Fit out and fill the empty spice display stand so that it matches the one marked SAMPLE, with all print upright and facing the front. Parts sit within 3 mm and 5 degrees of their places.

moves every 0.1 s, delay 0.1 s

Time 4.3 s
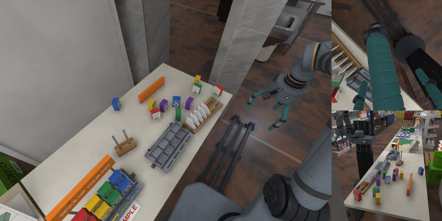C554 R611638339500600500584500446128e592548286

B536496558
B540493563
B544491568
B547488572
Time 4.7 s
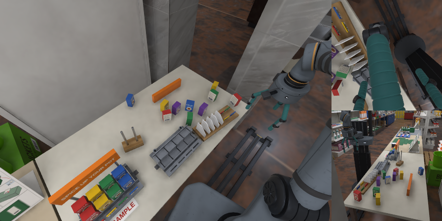C554 R611638339500600500584500446128e592548286

B549485576
B551481579
B551477581
B552473583
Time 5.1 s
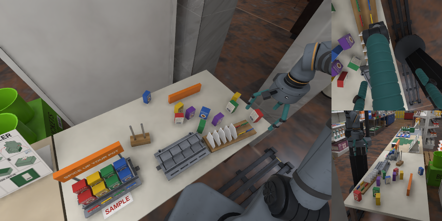C554 R611638338500600500584500446128e592548286

B551469585
B549466585
B546464584
B543461583
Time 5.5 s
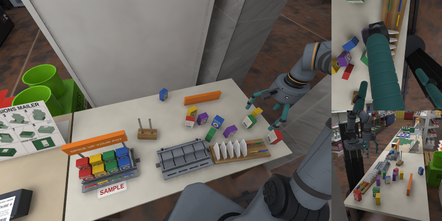C554 R611638338500600500584500446128e592548286

B540460581
B535460578
B530460574
B526461570
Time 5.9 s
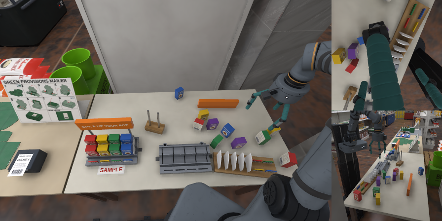C554 R611639338500600500584500446128e592548286

B522463566
B518467561
B514470556
B511473550
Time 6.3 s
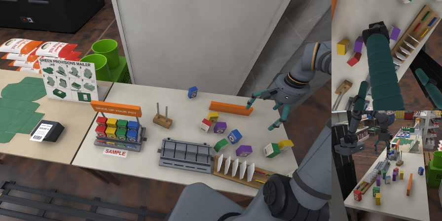C554 R611639338500600500584500446128e592548286

B509477542
B506481535
B504485528
B503489520
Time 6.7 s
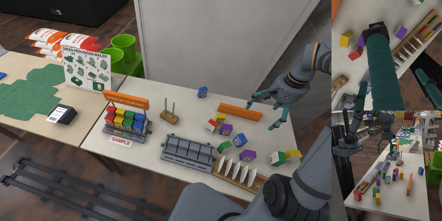C554 R611638338500600500584500446128e592548286

B502493513
hold
hold
hold
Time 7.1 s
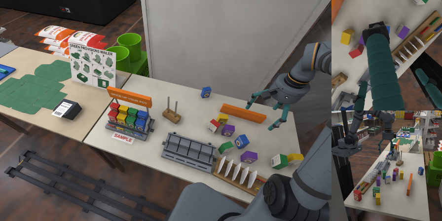C554 R611638338500600500584500446128e592548286

hold
hold
hold
R500505500e500505500
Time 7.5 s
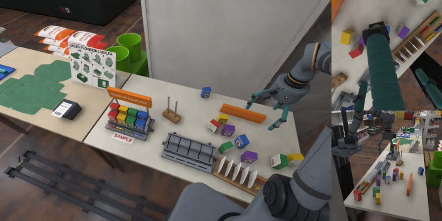C554 R611638338500600500584500446128e592548286

R500513500e500513500
R500521500e500520500
R500525500e500522501
R500526500e500522501
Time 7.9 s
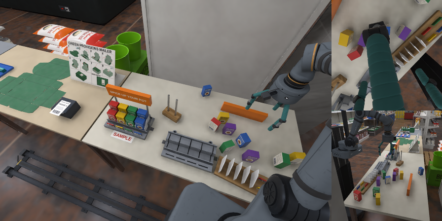C554 R611639338499600500584500446128e592548286

R500523500e500521500
R500518500e500521499
R500510500e500517498
hold
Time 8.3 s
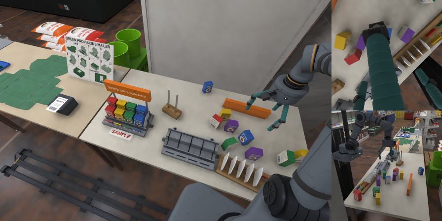C554 R611639338500600500584500446128e592548286

hold
hold
hold
hold
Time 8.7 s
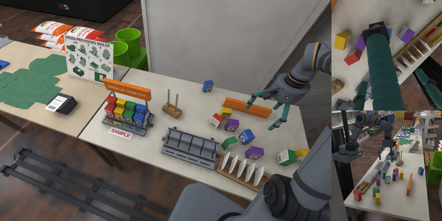C554 R611638338500600500584500446128e592548286

R495506496500500500460
R490512490500499500460
R483520483500498500460
R477527477500498500460
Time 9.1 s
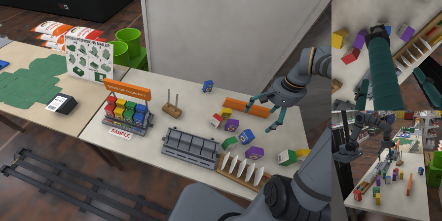C554 R607643334500600500585500447112e591547283

R472532474500498500460
R470535472500498500460
R470536470500498500460
R470535470500498501460
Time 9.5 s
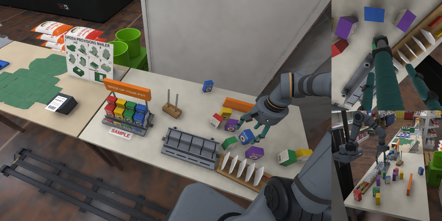C554 R595658323501600500586499449076e586545280

R471534471500498501460
R472532473500498501461
R476527477500498501500e493507509
R481522482e496509505
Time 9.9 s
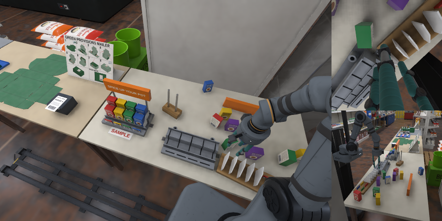C554 R583672311500600500588500452040e582547283

R488515487500499501500e497507504
R492509491e498505502
R495505497e500503500
R498502499
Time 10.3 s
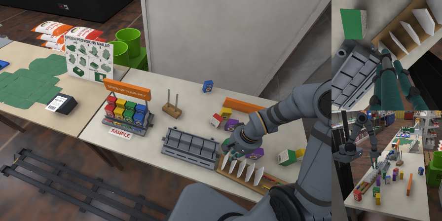C554 R579677308500600500588500452028e581549285

hold
hold
R502508499
R504516498500501500500e502511511
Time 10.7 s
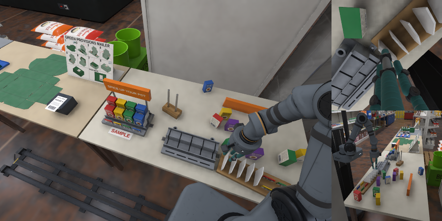C554 R579678308500600500588500453028e581550286

R504519498e502515511
R502517499500500500479e501513508
R500511499e501510502
R499504500
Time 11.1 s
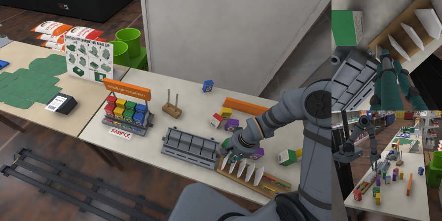C554 R580685307500600500588500452020e582555289

hold
hold
hold
hold
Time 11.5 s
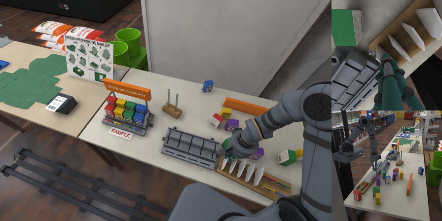C554 R580685307500600500588500452009e582555289

R500491500
R499482501e504490478
R496471502e504486468
R489463504500499500500e500484469
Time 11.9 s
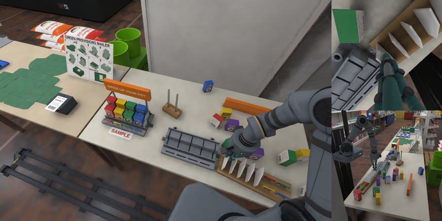C554 R579678307500600500588500452009e583552281

R475464511
R462471518500498500500
R454482522499497500500
R449490523499497500500
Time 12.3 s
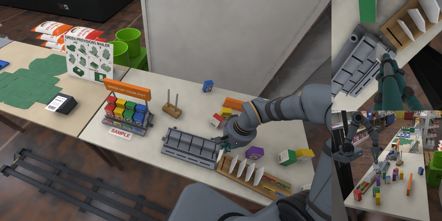C554 R565665314500600500589500455009e577547277

R448495523500497500500
R447497523500496500500
R448498523500496500500
R448498524500497501500
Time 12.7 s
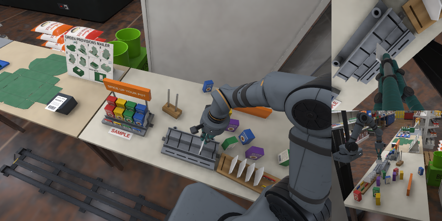C554 R543663324501600500591499459009e564550287

R448498524501497501500
R449498523501497501500
R450499523501497500500
R453500522500497500500
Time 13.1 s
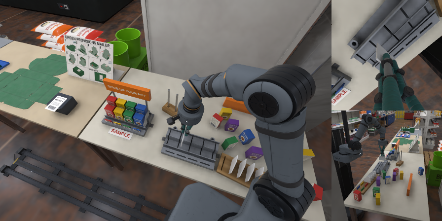C554 R521662335500600500593499463009e549555297

R460501519500497501500
R469502515501498501500
R480504509
R488506505
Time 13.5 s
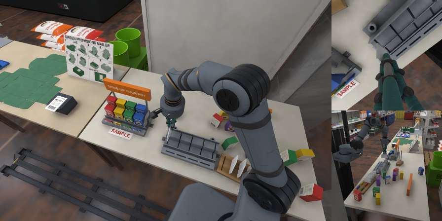C554 R508663342500600499594499466009e539560303

R495505502501499501500
hold
hold
hold
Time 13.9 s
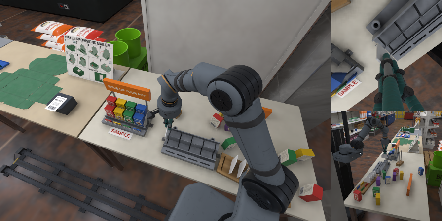C554 R506665342500600500594500467009e538561303

hold
R501502501
R503504501500501500500
R504505501
